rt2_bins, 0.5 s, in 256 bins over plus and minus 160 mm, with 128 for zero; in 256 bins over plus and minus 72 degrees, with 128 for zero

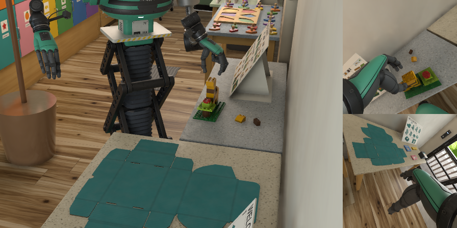R 330 -460 266, 0 0 -100, 100 0 0, 96, tips 15 -12 123, 21 106 124, 4 106 125, -13 107 122, -28 104 102. L 383 172 185, 2 -2 -100, -68 -73 0, 46, tips 14 -16 124, 23 -77 126, 6 -76 125, -10 -40 62, -21 -39 57. Base. Camera 1891 -763 843, -81 40 -44, 44 90 2

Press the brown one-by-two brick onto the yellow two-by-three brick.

0 128 128 128 128 128 128 0 128 128 128 128 128 128 128 128 128 128 128 128 128 128 128 156 168 163 128 128 128 169 129 118 127 128 133 128 128 133 128 128 128 129 128 128 128 128 128 128
